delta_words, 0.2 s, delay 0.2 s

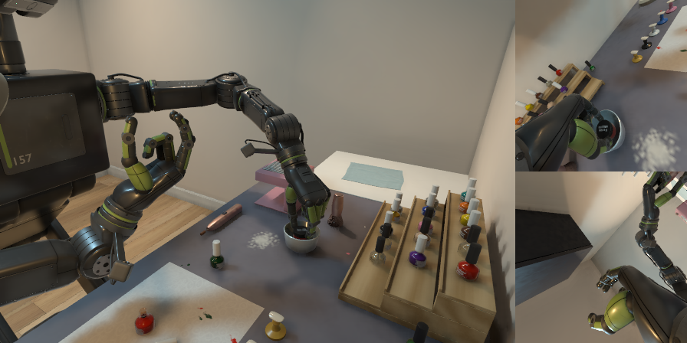R -146 110 445, 1 -100 -1, 83 0 55, 49, tips 15 15 124, 24 79 125, 6 79 125, -10 40 66, -22 39 60. L 104 370 582, 0 100 -1, -54 1 84, 18, tips 15 -24 124, 15 -71 126, 6 -44 68, -10 -41 60, -22 -40 55. Camera 417, 1 38 93, 100 -2 0

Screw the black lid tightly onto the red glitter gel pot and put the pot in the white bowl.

R right 0 tipaway 0 close 1t500500500i500500500m500500500r500500499l500500500 L down 8 tipaway 0 close 16t501493499i501507499m500500499r500500499l501500500
